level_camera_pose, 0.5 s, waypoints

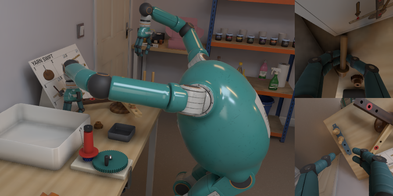R -2 380 1593, -1 100 0, -63 -1 -78, 42, tips 0 -30 145, 12 29 147, -12 29 147. L -291 597 1153, 6 98 -19, 60 11 79, 11, tips 0 13 145, 12 -15 146, -12 -15 147. Base. Camera 617, 2 38 93, 100 -6 0
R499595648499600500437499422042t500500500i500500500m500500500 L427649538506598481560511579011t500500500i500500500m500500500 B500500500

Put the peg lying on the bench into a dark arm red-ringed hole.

Ri500501500 L427645539506598481560512579000t500488495i500510496m500511496
